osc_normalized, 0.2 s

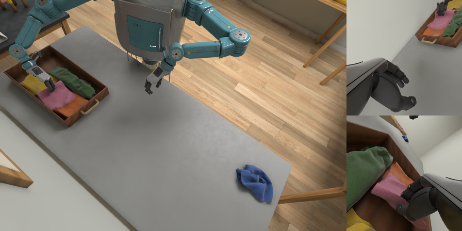R 514 -438 852, 21 12 -97, 37 91 19, 1, tips 16 41 122, 21 56 125, 4 57 124. L 443 140 1011, 0 0 -100, -82 58 0, 34, tips 15 -23 124, 21 -71 125, 4 -71 125. Base. Camera 1004 275 1792, -49 0 -87, -22 97 12

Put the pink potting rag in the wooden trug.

[-0.007, -0.020, -0.021, -0.003, -0.012, 0.001, 1.00, 0.000, 0.000, 0.000, 0.000, 0.000, 0.000, 0.000, 0.000, 0.000, 0.000, 0.000, 0.000, 0.000, 0.000, 0.000, 0.30, 0.000, 0.000, 0.000, 0.000, 0.000, 0.000, 0.000, 0.000, 0.000, 0.000, 0.000, 0.000]
